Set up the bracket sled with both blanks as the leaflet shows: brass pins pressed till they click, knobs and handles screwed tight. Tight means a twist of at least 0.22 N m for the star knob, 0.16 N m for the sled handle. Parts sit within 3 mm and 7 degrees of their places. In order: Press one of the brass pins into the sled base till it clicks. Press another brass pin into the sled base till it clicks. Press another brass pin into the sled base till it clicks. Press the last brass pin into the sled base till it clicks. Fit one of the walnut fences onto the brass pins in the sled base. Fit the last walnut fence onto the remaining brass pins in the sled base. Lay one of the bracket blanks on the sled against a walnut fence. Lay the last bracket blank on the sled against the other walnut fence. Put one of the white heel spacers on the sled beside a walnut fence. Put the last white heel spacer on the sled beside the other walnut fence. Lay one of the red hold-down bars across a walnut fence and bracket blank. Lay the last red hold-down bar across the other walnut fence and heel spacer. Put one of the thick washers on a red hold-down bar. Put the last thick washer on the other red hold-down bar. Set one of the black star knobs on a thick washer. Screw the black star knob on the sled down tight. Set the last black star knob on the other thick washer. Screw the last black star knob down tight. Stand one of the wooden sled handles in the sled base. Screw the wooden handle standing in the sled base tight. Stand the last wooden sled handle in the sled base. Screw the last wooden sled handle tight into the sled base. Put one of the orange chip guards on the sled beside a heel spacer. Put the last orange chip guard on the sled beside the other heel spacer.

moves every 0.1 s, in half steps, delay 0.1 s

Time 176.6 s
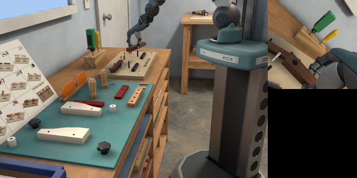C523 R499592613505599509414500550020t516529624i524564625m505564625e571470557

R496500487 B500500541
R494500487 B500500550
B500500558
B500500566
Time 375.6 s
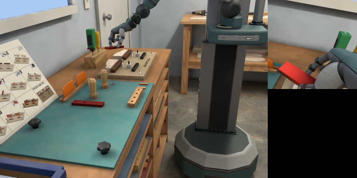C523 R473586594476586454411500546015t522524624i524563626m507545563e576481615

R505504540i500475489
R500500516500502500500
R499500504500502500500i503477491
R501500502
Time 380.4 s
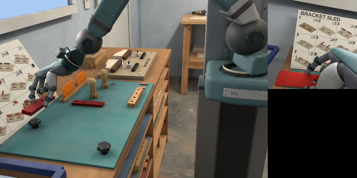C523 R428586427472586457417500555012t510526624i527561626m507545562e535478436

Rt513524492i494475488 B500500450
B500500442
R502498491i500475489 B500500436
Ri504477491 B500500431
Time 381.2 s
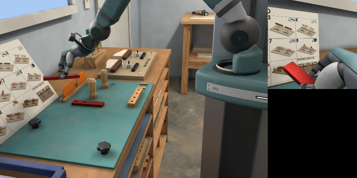C523 R430586489458586471442500582015t522524624i515563625m507545562e533478457

B500500419
B500500421
B500500423
B500500426
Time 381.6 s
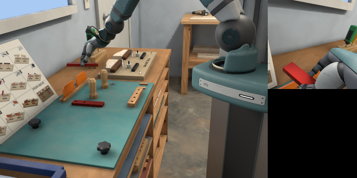C523 R445586527452586482464500593015t520525624i515563625m507545562e537478471

B500500430
Rt499526492i505475490 B500500435
B500500442
B500500449
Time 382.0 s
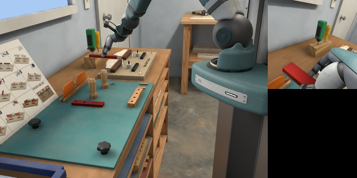C523 R462586554449586491483500598015t520525624i515563626m507545562e543478483

R493500490t506525491i491475488 B500500456
Rt511523492i488475488 B499500461
Rt514523492 B499500472
Rt513526491i501475489 B499500484
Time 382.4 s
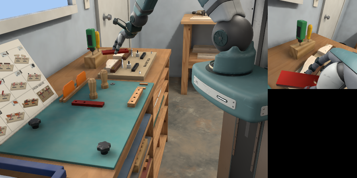C523 R477584568449586502499498600014t511525624i519563626m507545562e546480491

R513500509t507527491i503477490 B499500494
R518492497
Rt498526492i504477491
hold
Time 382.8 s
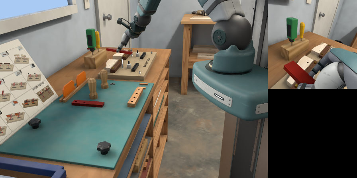C523 R481586574449586502503499600014t523525624i515563625m507545562e547480493

hold
Rt498525492
hold
hold
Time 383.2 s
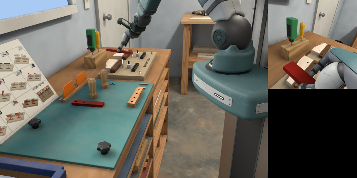C523 R481586574449586502503499600014t522525624i515563625m507545562e547480493

Rt498525492i505475490
hold
hold
R516510529502498499500i495474488
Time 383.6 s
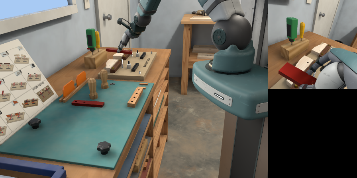C523 R481586574449586502503499600014t517525624i526563626m507545562e547480493

R513524553504496499500t508524492i491474488
R512538571505496496500t512524493
R511542582507496496500t509526492i504476490
R513538577508496498500
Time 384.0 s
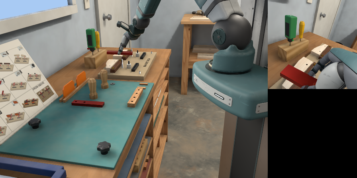C523 R480591582451587504501496600015t517524624i518563626m507545562e545486499

R516532570508498498500
R517526560506498498500
R518522549504498499500t499526492
R519512532
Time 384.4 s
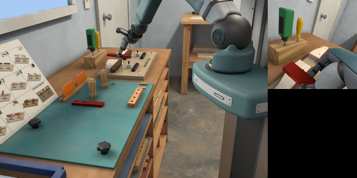C523 R479598596454589507500492600015t522524624i515563625m507545562e542497507

R522504519
hold
R519500509501498502500
hold
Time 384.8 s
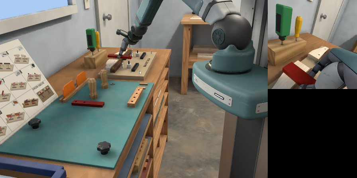C523 R479600599455589509500490600015t520524624i515563625m507545562e542499509

hold
R519504509t499526492
R518510512499500502500
R518510512
hold
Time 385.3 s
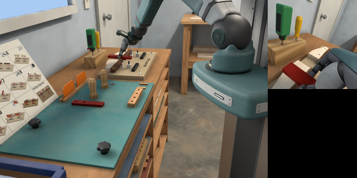C523 R479601599454589509500490600015t519524624i515563625m507545562e542500510

hold
R519502509
R518506512498500501500
Rt499526492i504475490
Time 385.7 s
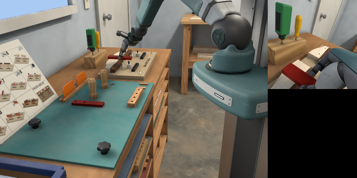C523 R479602599454588509500490600015t518524624i515563625m507545562e542500510

hold
R517502508
R517502508499498502500
hold
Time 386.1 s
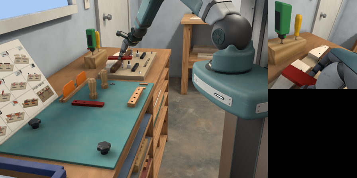C523 R479602599454589508500491600015t516524624i515563625m507545562e542501510

R519502507
hold
R521504509
hold
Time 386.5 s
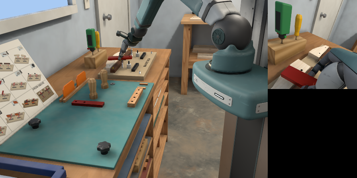C523 R479602599454588508501491600015t516524624i515563625m507545562e542501510

R522502511
hold
R518504512
hold
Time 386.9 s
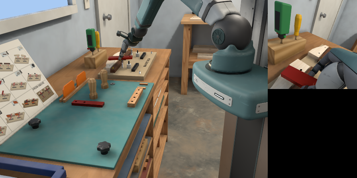C523 R479602599454588508501491600015t516524624i516563625m507545562e542501510

R516502512
hold
R515504510
R517504510
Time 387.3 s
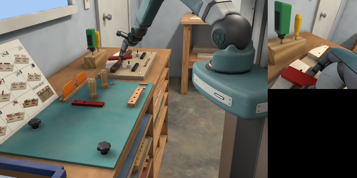C523 R479602599454588508501491600015t516524624i516563625m507545562e542501510

R519504509
R519506509
R519508509
hold
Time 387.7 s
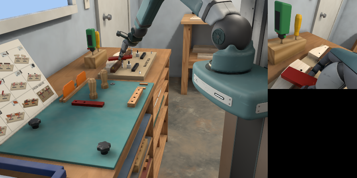C523 R479602599454588508501491600015t516524624i516563625m507545562e542501510

hold
hold
R519496507
R519486507
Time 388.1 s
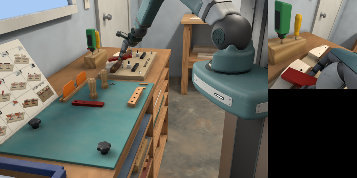C523 R479603599454588508501491600015t516524624i516563625m507545562e541501510

R519488509
Rt503526492
R517498510
hold
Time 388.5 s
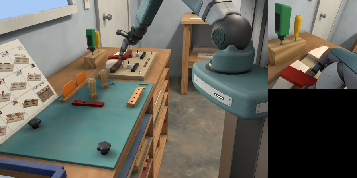C523 R479601599454588508501491600015t515524624i516563625m507545562e542500510

R517500510499500502500
R517502510494506508500
R515504510489512513500
R515502510488514516500
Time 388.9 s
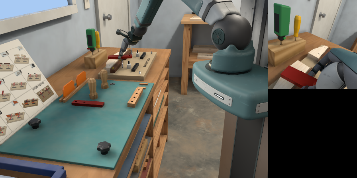C523 R479601599453588508502492600015t515524624i516563625m507545562e542500510

R515502510489512513500
R517502510494506508500
Rt504526491i504476490
hold
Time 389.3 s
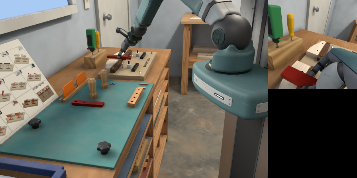C523 R478601599446584507513500599015t515524624i516563625m507545562e542500510

hold
R519502507
R521502507
hold
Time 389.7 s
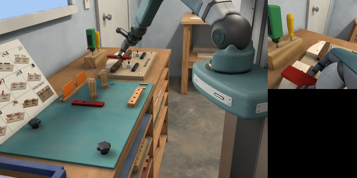C523 R478601599446584507513500599015t516525624i515563625m507545562e542500510

hold
hold
R517504510
R515508510
R516506512
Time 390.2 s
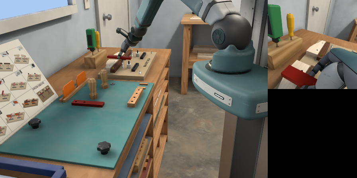C523 R478601599446584507513500599015t516525624i515563625m507545562e542500510

R516504512
R517502510498498501500
R517502508
hold
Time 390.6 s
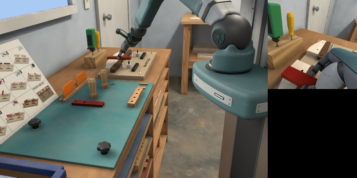C523 R478602599446584506513500599015t516525624i515563625m507545562e541501510

R518502505
hold
hold
R521500507
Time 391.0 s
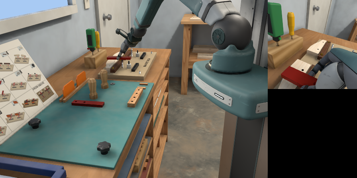C523 R478602599446584506512501599015t516525624i515563625m507545562e541501510

hold
R521502509
hold
R522502511
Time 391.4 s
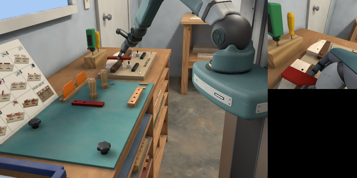C523 R478602598446584506512501599014t516525624i515563625m507545562e541501510

hold
R520500511
R518502514
hold
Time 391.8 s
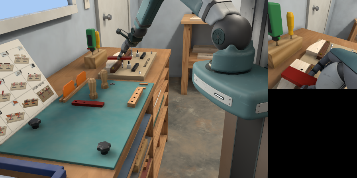C523 R479602599446584506513501599014t516525624i515563625m507545562e542501510

R518502512
hold
R515500510
hold
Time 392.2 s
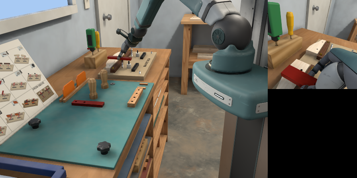C523 R478603599446584506513500599014t516525624i515563625m507545562e541501510

R515500510
hold
R515500508
R517500508
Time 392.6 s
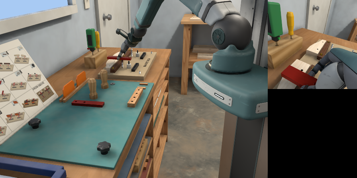C523 R478603599446584506513501599015t516525624i515563625m507545562e541502510

R519502507
R521504507
R519506507
hold
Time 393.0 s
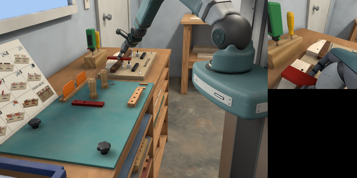C523 R478603599446584506512501599014t516525624i515563625m507545562e541501510

hold
hold
R519502509
R519506509
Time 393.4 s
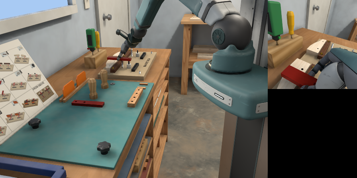C523 R478603599446584506512501599014t516525624i515563625m507545562e541502510

R519510509
R519512509
R519510509
R517510510
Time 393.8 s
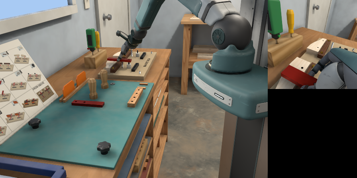C523 R478605599446584506512501599014t516525624i515563625m507545562e541503511

R517510510
R519512509
R519512509
R519510509
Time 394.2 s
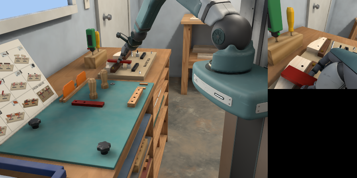C523 R478607599446584506512501599014t516525624i515563625m507545562e540504512

R519506509
hold
hold
Rt501519495i503480493
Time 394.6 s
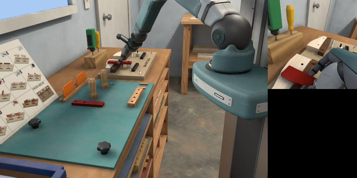C523 R478609599446584506513501599014t516525624i515563625m507545562e540505512

R517498510t500507499i501493498
Rt500499500i500501500
Rt500497500i500503500
Rt500496500i500505500
Rt500488500i500515500m500499505
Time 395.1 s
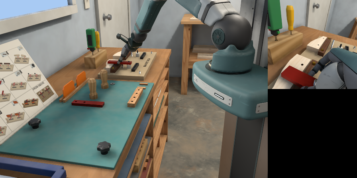C523 R478609599446584506513501599018t516523624i515566626m507545562e540505512

Rt500491500i500513500m500499506
Rt500496500i500508500m500500506
Rm500500506
Rm500500506
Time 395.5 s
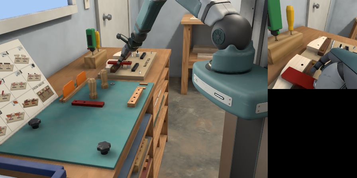C523 R478608599446584506513501599033t515513624i515579626m507544568e540505512

hold
R519498509
R519488509
R517476510
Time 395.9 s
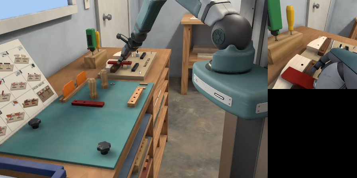C523 R478608599446584506513501599031t516515624i515578626m507544574e540505512

R517468510
R519468509
R519480509
hold
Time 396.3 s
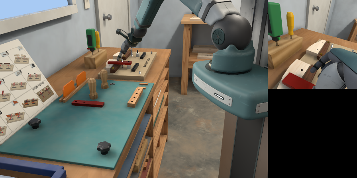C523 R478602599446584507513500599031t516515624i515578626m507544574e542501510

hold
R517474493t500499500i500501500
R520448474501496502500
R522444452501494502500
